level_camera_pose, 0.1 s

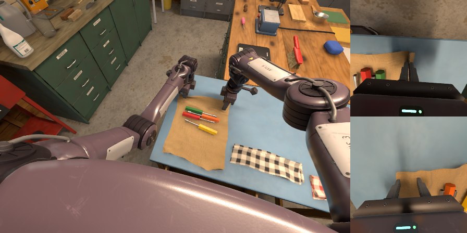R 267 623 451, 0 100 0, -30 0 -95, 44. L 56 621 510, 0 100 0, 31 0 95, 3. Base. Camera 1517, 0 86 52, 100 0 0
R567656363500600500470500405044 L514655377500600500531500595003 B500500500

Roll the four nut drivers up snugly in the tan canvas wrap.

R567653363500600500470500405044 L514656377500600500531500595000
